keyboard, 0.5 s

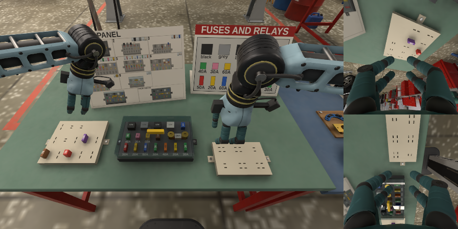R 144 369 230, 0 100 0, 0 0 -100, 36, tips 19 -26 131, 19 26 131, -19 26 131, -19 -26 131. L -313 384 338, -47 87 -18, 35 0 -94, 25, tips 19 20 131, 19 -21 131, -19 -21 131, -19 20 131. Base. Head 0 52. Camera 544, 0 78 62, 100 0 0

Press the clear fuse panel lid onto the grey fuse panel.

esc
